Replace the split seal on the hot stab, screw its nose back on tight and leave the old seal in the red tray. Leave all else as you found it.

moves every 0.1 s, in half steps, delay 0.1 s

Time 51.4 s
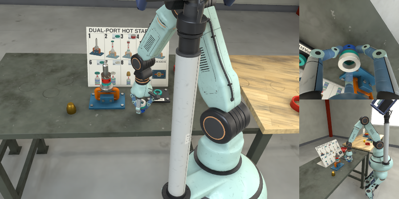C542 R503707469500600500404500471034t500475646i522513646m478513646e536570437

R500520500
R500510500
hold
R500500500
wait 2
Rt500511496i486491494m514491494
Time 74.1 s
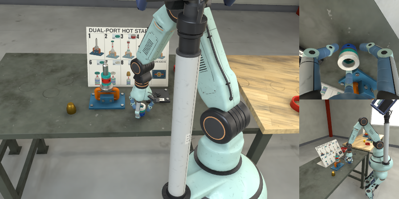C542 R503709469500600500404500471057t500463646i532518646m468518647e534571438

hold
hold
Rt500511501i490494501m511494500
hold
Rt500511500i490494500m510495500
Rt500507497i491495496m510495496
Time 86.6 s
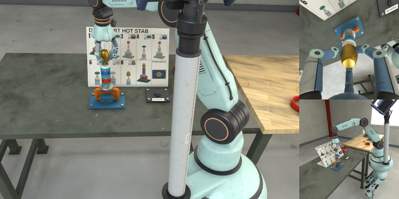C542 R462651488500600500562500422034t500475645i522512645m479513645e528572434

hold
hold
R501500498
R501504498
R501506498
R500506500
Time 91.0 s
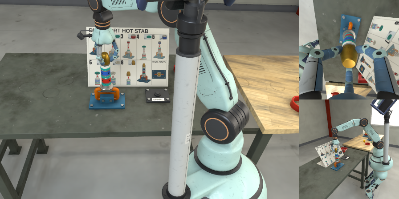C542 R462654488500600500547500588034t500475645i522512645m479513645e528573435

R499500498500606500500m528480481
R499498496500604500500
R499498498500604500500
R499498498500606500500
R499498498500604500500
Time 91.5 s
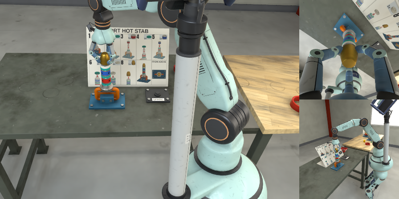C542 R462654488500600500600500510034t500475645i522512645m479513645e528573435

R499498498500584500500
R501498498500560500500
R501498498500532500500
hold
R499498498500502500500
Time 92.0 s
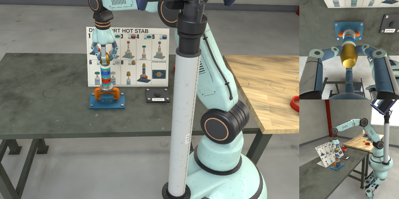C542 R462654488500600500589500454034t500474645i522512645m479512645e528573435

hold
hold
R501500498500498500500t500520490i476485486m521484487
R501500498500496500500t500507498i491495497m508494497
R498498499500492500500t500499500i501500500m499501500
R498498499500484500500t500497500i503502500m498502500
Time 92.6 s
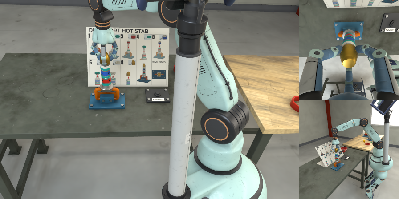C542 R462654488500600500590500456036t500473646i522512646m478512645e528573435

R498500499500468500500t500496500i503502500m497502500
R500500500500450500500
R500500500500424500500t500499500
R500500500500402500500
R500500500500394500500t500499500i502501500m498501500
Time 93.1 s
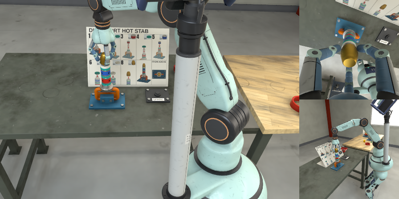C542 R462654488500600500600500494043t500469646i526515646m475514646e528573435

R500500500500390500500
R500500500500392500500m498502500
R500500500500390500500t500499501m498501501
R500500500500390500500t500499501i501501501
R500500500498392499500
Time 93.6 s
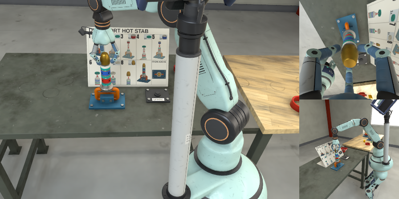C542 R462654488500600500547500588048t500468646i528516646m472516646e528572434

R500500500498392499500t500499500
R500500500500392500500
R500500500500392500500
R500500500500390500500
R500500500500392500500
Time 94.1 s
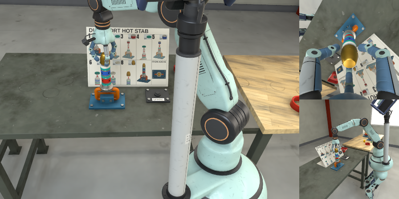C542 R462654488500600500457500590050t500467647i529517647m472516647e528573434

R500500500500392500500
R500500500498390499500
R500500500498390499500
R500500500500392500500
R500500500500392500500
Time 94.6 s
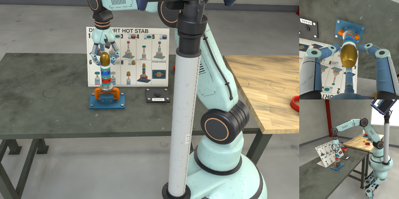C542 R462654488500600500400500498050t500467647i529517647m472516647e528573435

R500500500500392500500
R500500500500390500500
R500500500500392500500
R500500500500392500500
R500500500500392500500
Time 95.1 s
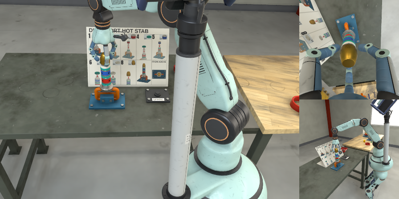C542 R462654488500600500450500413050t500467647i529517647m472516647e528573435

R500500500500392500500
R500500500500390500500
R500500500500394500500
R500500500500414500500
R500500500500440500500
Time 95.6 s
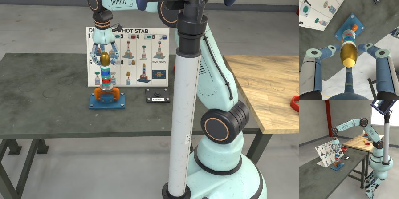C542 R462654488500600500546500411050t500467647i529517647m472516647e528573435

R500500500500466500500
hold
hold
R500500500500502500500t500505500i495497500m504498500
R500500500500506500500
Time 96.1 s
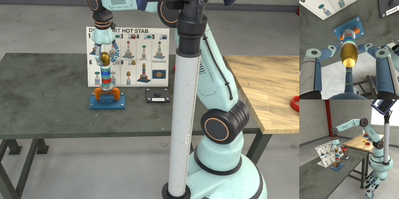C542 R462654488500600500564500423050t500467647i529517647m472516647e528573435

R500500500500510500500t500505500i495497500m504498500
R500500500500514500500t500505500i495497500m504498500
R500500500500530500500t500505500i497498500m504498500
R500500500500552500500t500500499i499500499m504498500
R500502500500576500500t500506498i491496497m506496498
